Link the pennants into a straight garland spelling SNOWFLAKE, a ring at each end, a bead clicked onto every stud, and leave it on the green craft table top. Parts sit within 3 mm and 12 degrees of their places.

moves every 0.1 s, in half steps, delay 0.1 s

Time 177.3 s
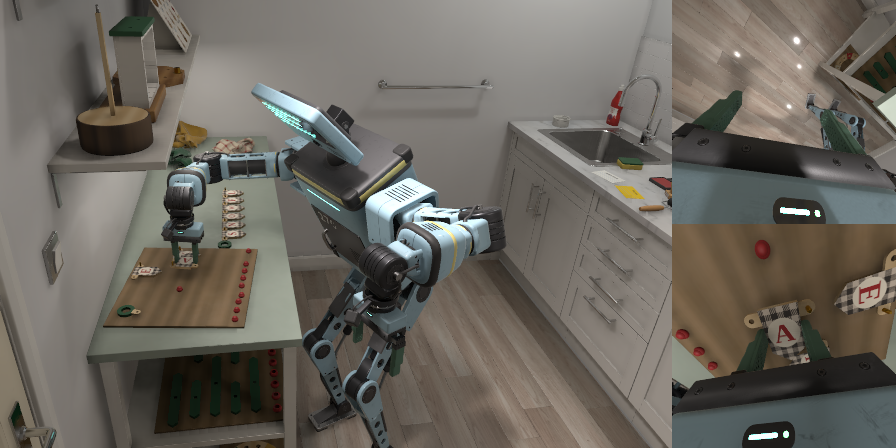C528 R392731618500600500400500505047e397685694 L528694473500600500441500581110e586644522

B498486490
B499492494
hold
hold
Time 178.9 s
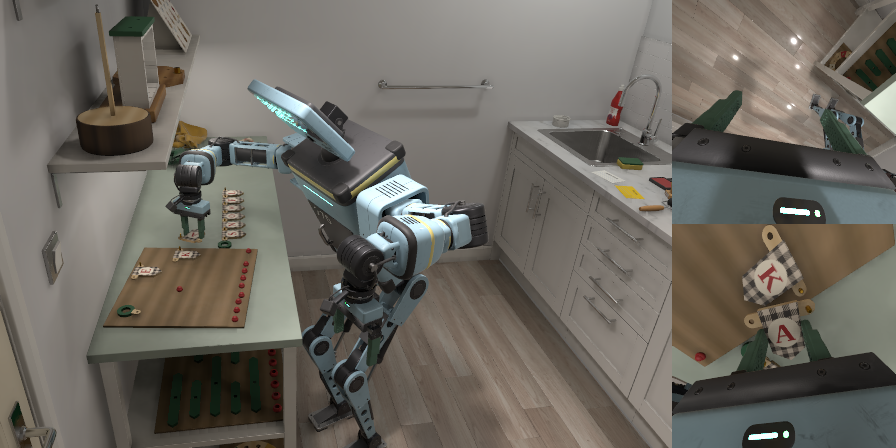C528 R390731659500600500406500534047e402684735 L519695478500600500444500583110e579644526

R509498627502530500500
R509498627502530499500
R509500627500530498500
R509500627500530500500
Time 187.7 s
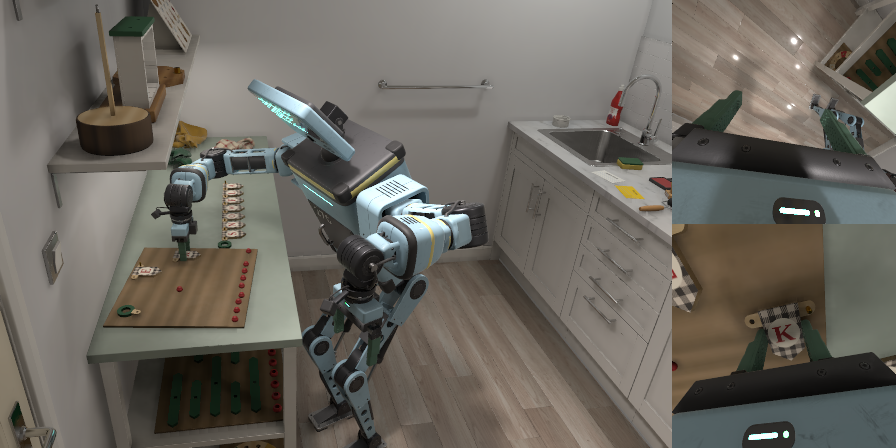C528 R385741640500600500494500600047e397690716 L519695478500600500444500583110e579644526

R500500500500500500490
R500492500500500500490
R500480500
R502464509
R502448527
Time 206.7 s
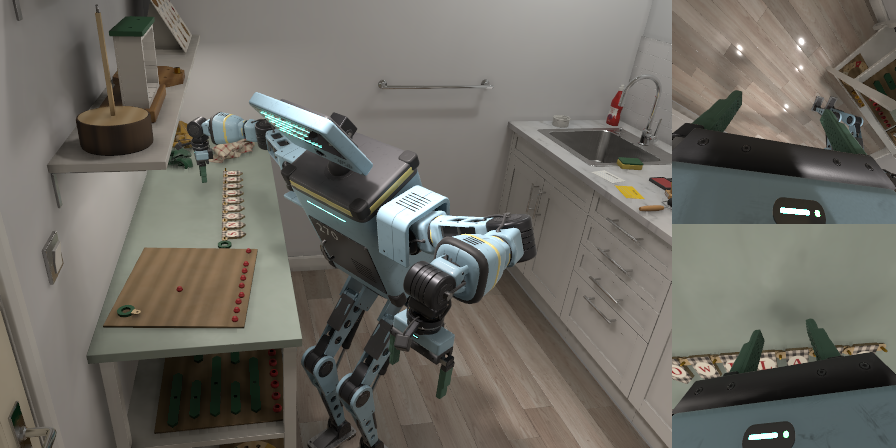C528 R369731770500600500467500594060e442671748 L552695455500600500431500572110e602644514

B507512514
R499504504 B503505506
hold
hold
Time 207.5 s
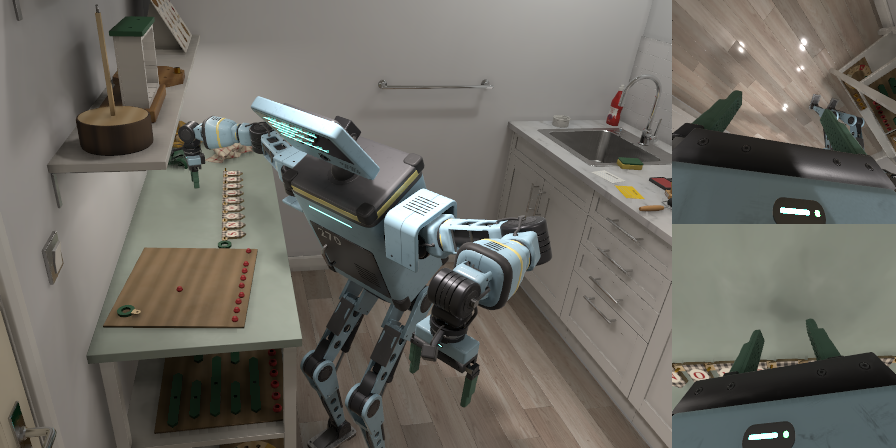C528 R365731759500600500463500593060e438671737 L559695451500600500428500570110e609644511

R500500498
R499500487
R498500473500502500500
R498500446500506500500
R498500421500508500500
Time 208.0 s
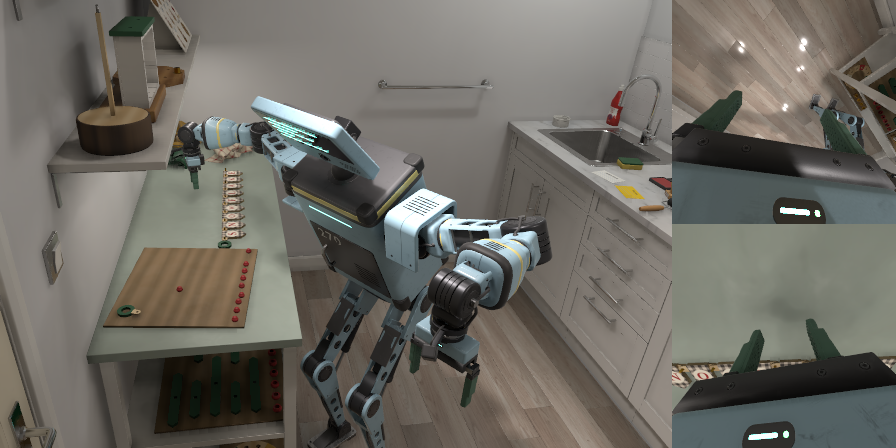C528 R365731757500600500464500593060e439671737 L559695451500600500428500570110e609644510

R497500401500508500500
R496500386500510500500
R494500375500510502500
R495500373498510501500
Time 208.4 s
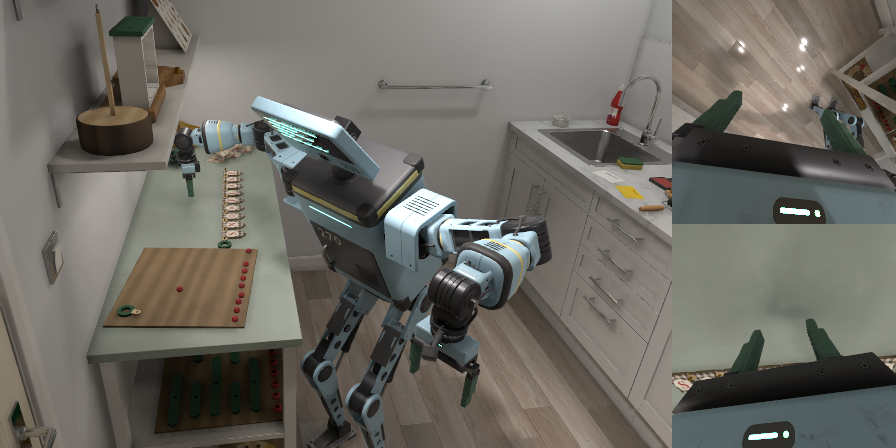C528 R365731736500600501470499595060e442669738 L560694451500600500428500570110e609644510

R495500373498510500500e478510491
R495500373500510500500
R494500375500510500500
R496500376498512500500
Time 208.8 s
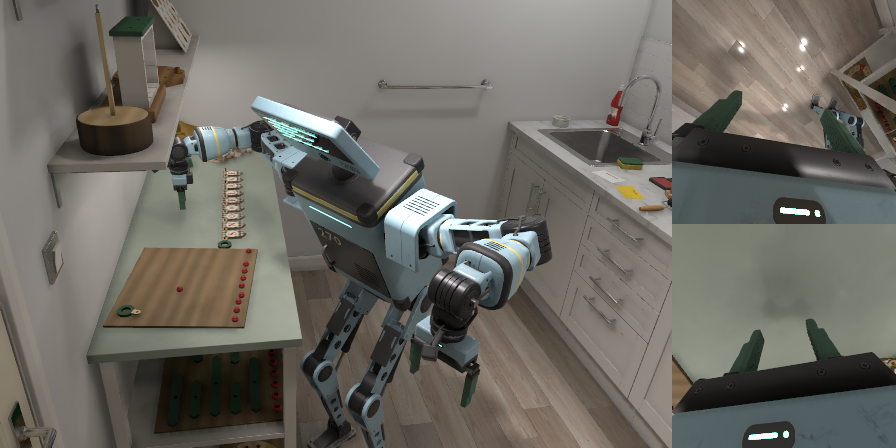C528 R365731709500600501477499597060e437670736 L560694451500600500428500570110e609644510

R494500375498512500500
R494500375500510500500
R495502373500510500500
R497500374498510500500
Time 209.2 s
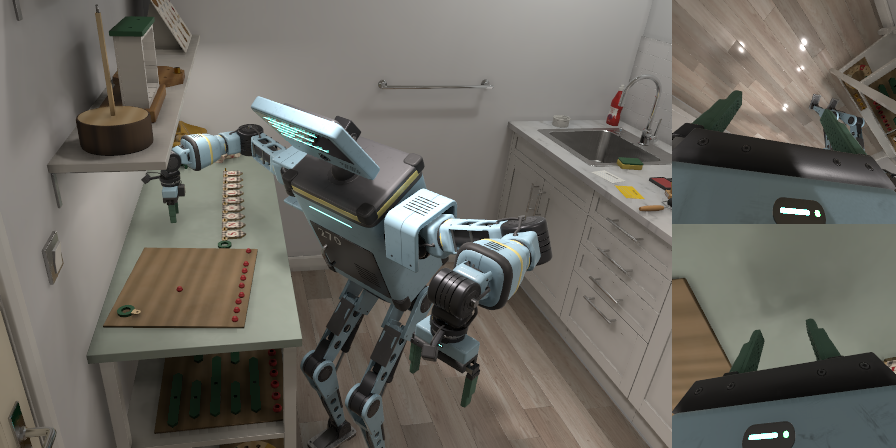C528 R365731683500600501485499599060e426672729 L560694451500600500428500570110e609644510

R496500376498510501500
R496500376500510502500
R494500375500512500500
R494500375500512500500
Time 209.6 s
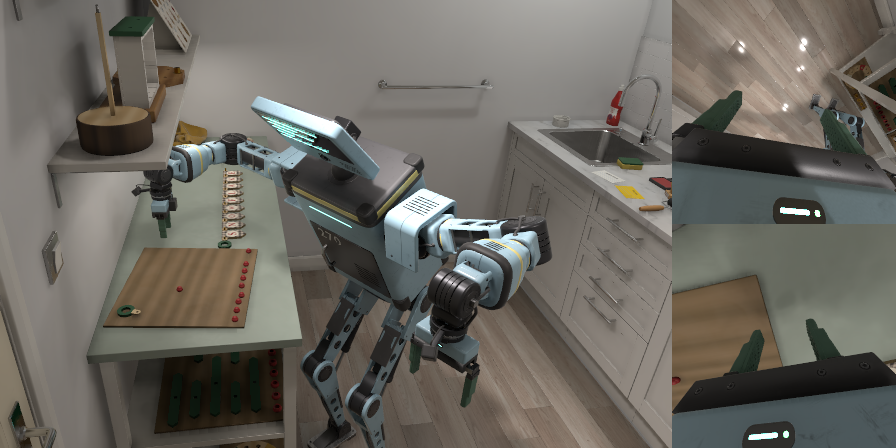C528 R365731656500600500493500600060e412677716 L559694451500600500428500570110e609644510

R494500375500510500500e443520412
R497500374498510501500e448512408
R496500376500510502500
R496502376500510500500
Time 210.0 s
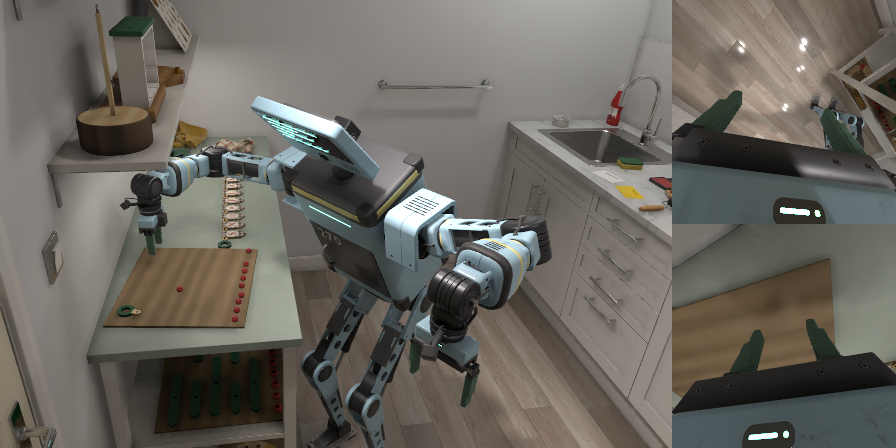C528 R364731629500600500501500600060e400682697 L559694451500600500428500570110e609644510

R496500376498510500500
R496500378500510502500
R496500376500510502500
R497500374500510502500
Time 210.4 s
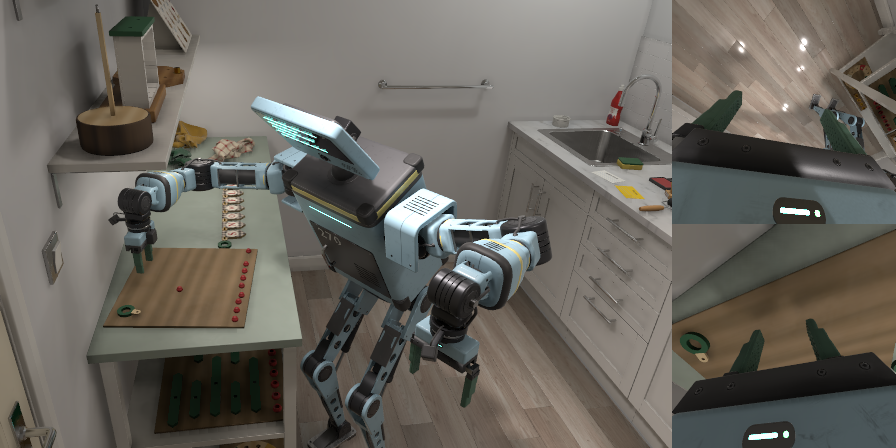C528 R364731603501600500509499600060e393685673 L559694451500600500428500570110e609644510

R496500378500510502500
R496502380500510502500e512490380
R496506394500510502500
R495510415498508501500
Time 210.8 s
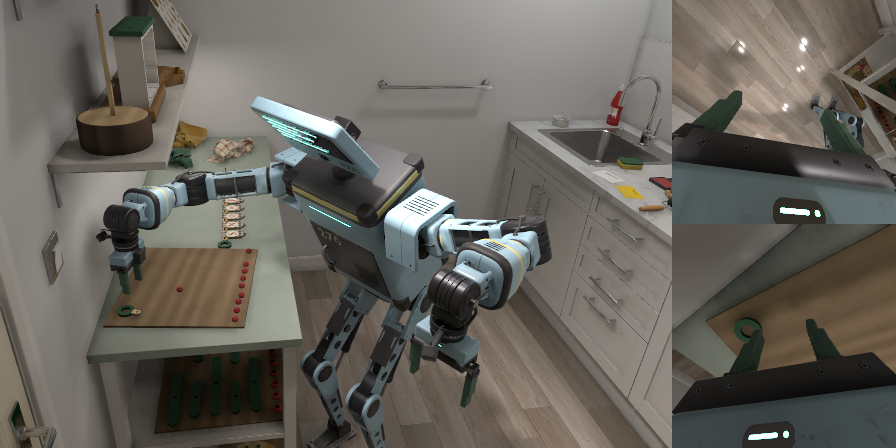C528 R364731576500600501516499599060e394685646 L559694451500600500428500570110e609644510

R496520446
R497522477
R499518496500500500500
hold
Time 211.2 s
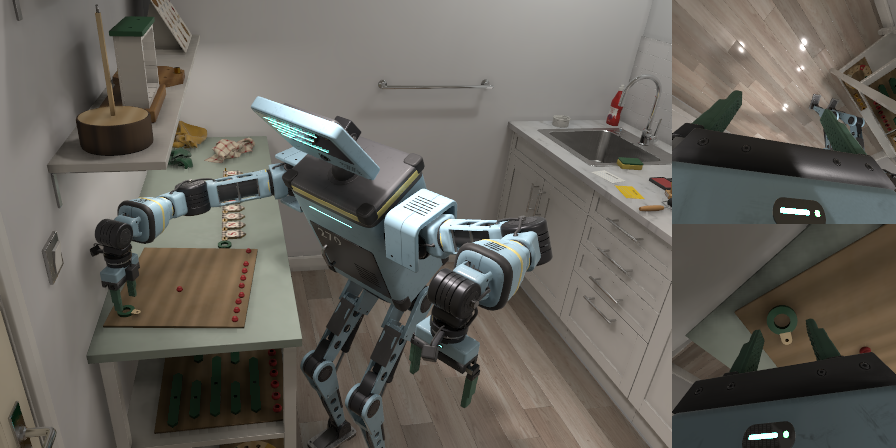C528 R364734563500600500520500598060e398685632 L560695451500600500428500570110e609644510

hold
hold
hold
R496510499
R494522499
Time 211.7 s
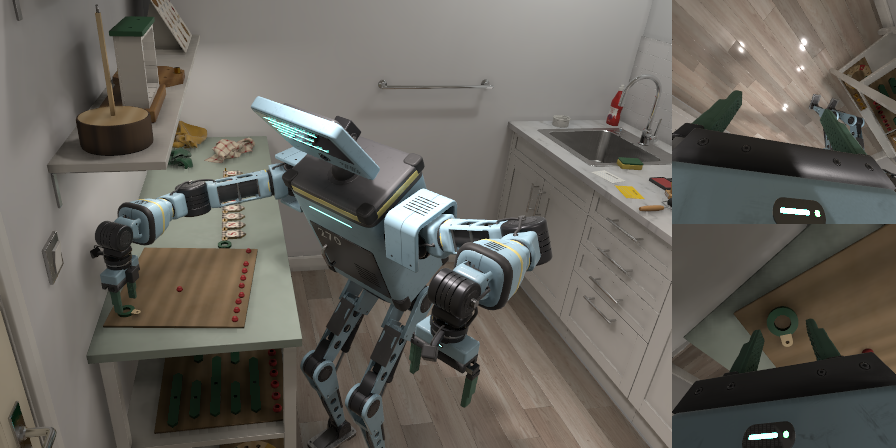C528 R364735563500600500520500598060e398685632 L560695451500600500428500570110e609644510

R496528499
R498526500
R500516500
hold
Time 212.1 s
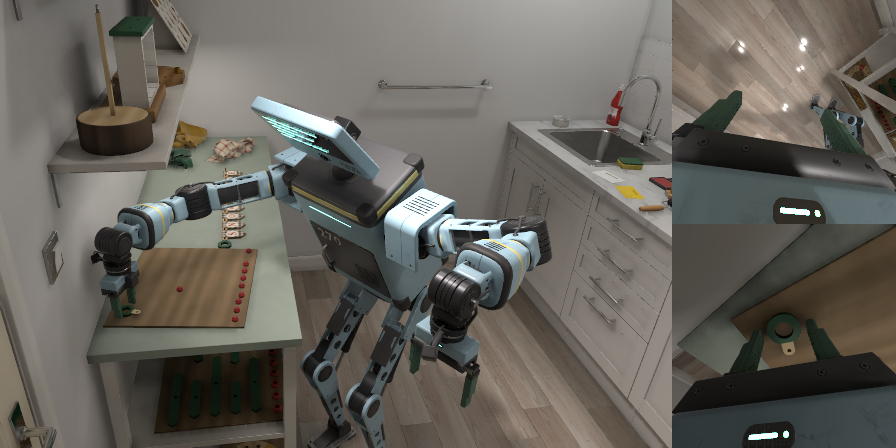C528 R363740563500600500520500598060e399688631 L559695451500600500428500570110e609644510

hold
hold
R500500500500500500460
R500500500500500500460
R500500500500500500460
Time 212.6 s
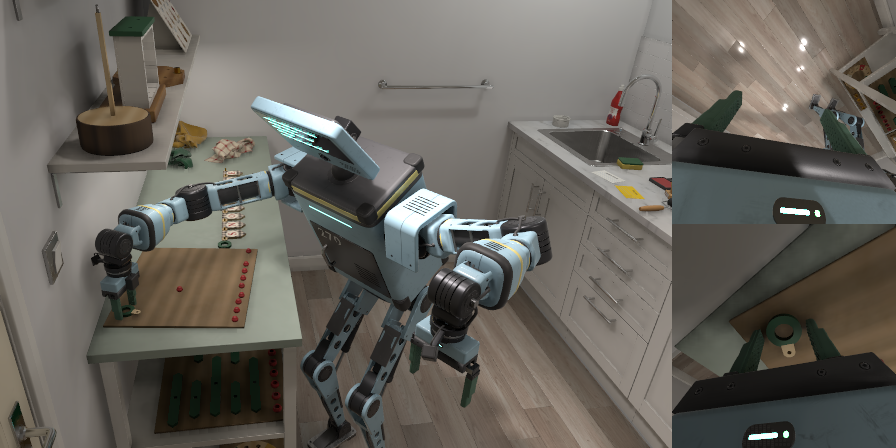C528 R363741563500600500520500598056e399688631 L559695451500600500428500570110e609644510

R500500500500500500490
R500494500500500500490
R500486500500500500490
R500470500
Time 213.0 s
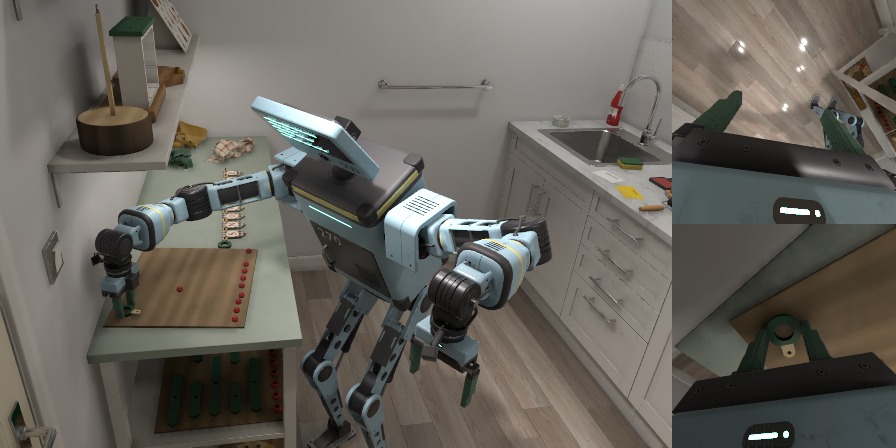C528 R363740563500600500520500598046e399688631 L559695451500600500428500570110e609644510

R504454501
R526456504
R557474511e486494542
R572490515e487502548
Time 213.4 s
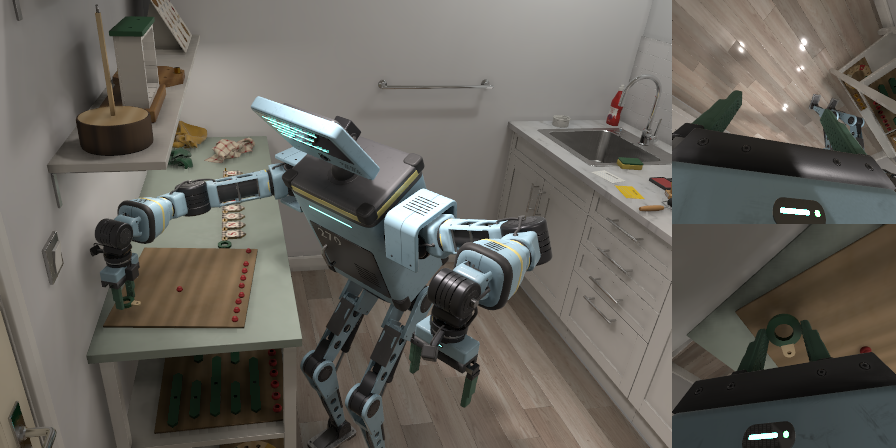C528 R366732563500600500520500598046e398685633 L559695451500600500428500570110e609644510

R569496514
R553500510
R537502509
R521500505
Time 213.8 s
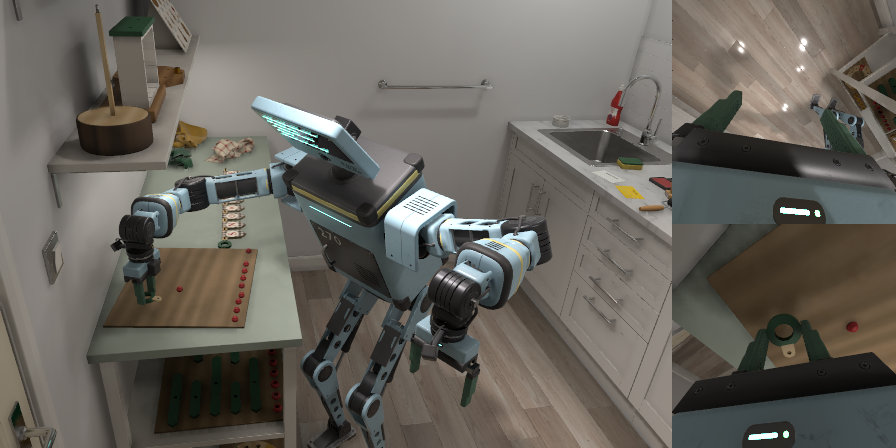C528 R379731567500600500520500598046e395686641 L560694451500600500428500570110e609644511

hold
hold
hold
B499498499
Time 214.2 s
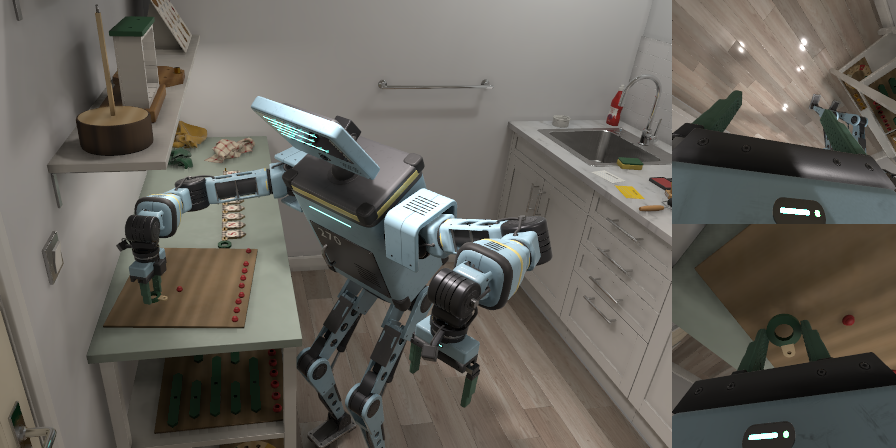C528 R382731567500600500520500598046e395686643 L559695451500600500428500570110e609644510

B496495497
B492489494
B487484490
R499500504 B483478487
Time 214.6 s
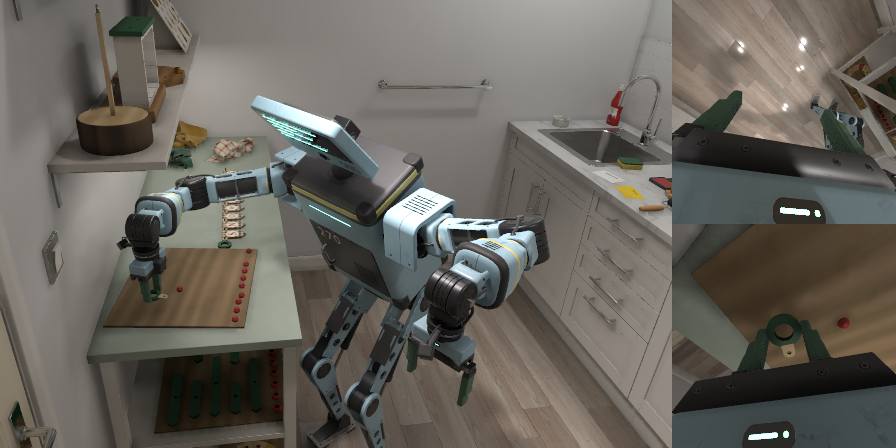C528 R381731571500600501521499598046e395686646 L558695453500600500429500570110e607644512

B479474484
B476470482
B474467480
B473466479
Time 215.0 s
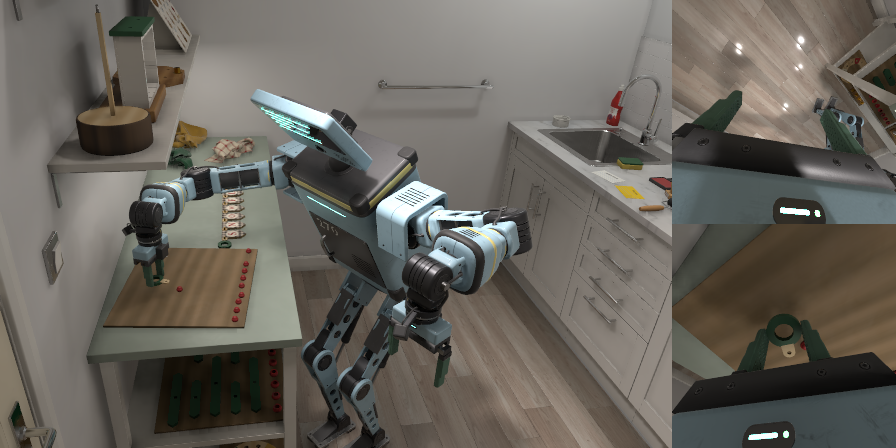C528 R377731592500600500525500597046e394686666 L548695466500600500432500574110e601644523

B472465478
B472464478
B473465479
B474467480
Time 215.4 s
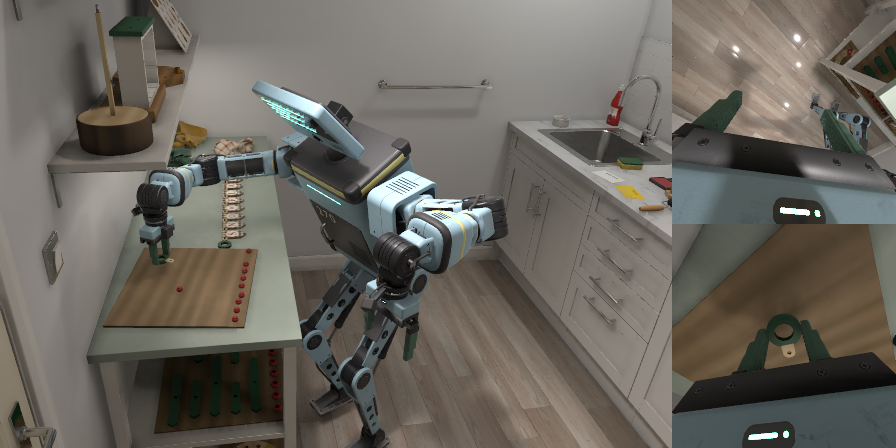C528 R373731621500600500532500595046e395686694 L535695485500600500437500578110e591644538

B475469481
B478472483
B482477486
B486482489
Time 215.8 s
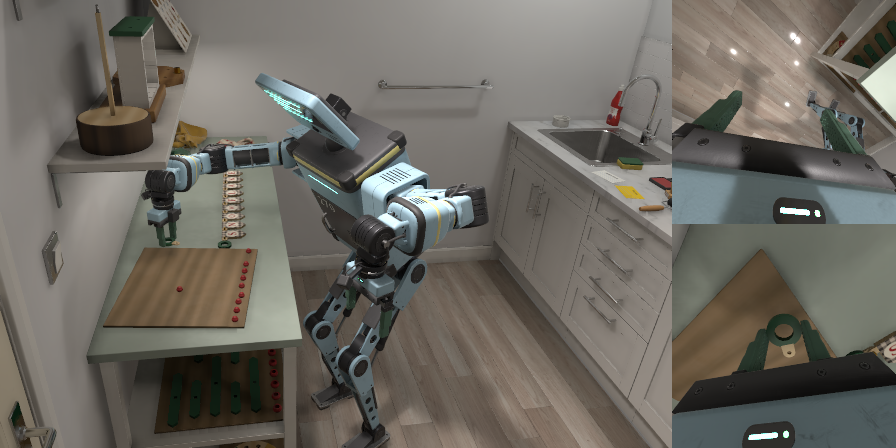C528 R371731648500600500537500593046e397686719 L525694502500600500442500581110e584644552

B490487492
B494492495
hold
hold
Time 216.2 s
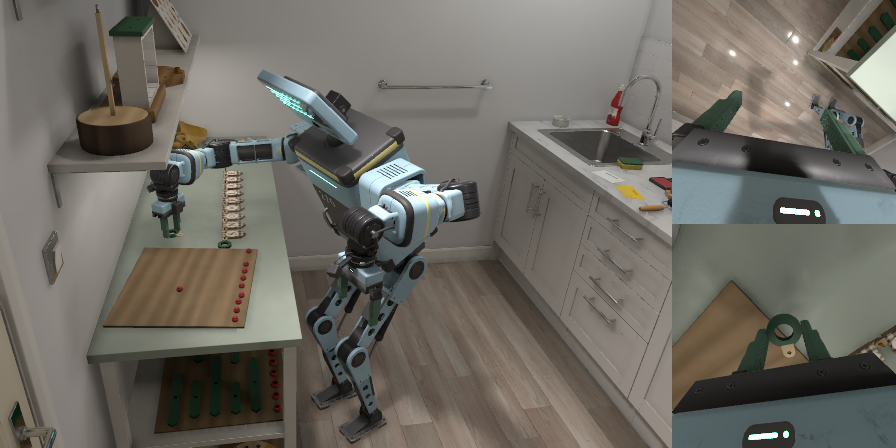C528 R370731659500600500539500592046e398686730 L521694510500600500444500583110e581644558

hold
hold
hold
R501500515500502500500
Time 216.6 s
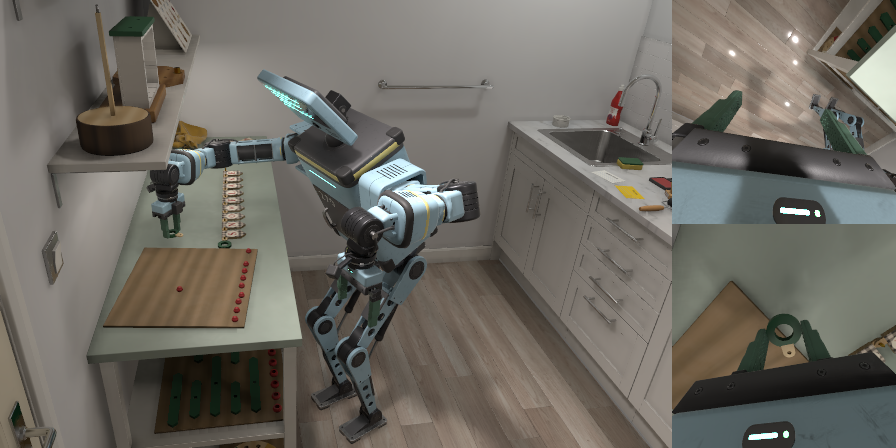C528 R370731659500600500539500592046e398686730 L521695510500600500444500583110e581644558

R501500529500504500500
R504500552500508500500
R507500576500512500500
R510500599500516500500
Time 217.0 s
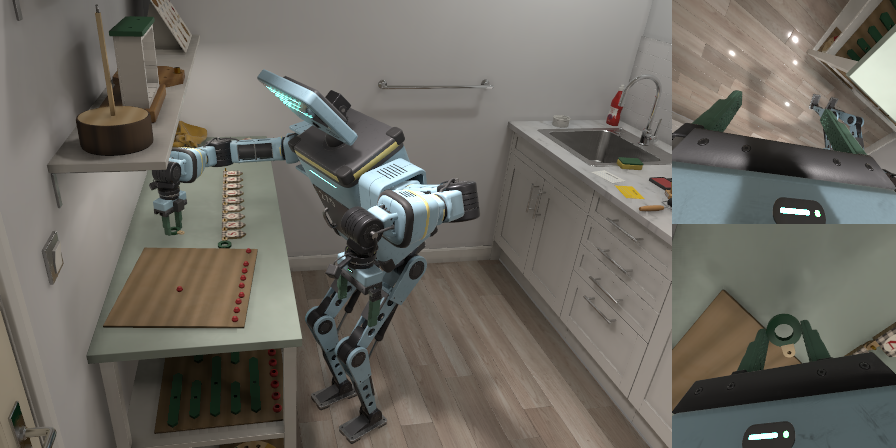C528 R370731665500600500542500591046e398687736 L521695510500600500444500583110e581644558

R510500615500518498500
R510498622500520498500
R510498622500520500500e538486610
R510500622500520500500e545482605
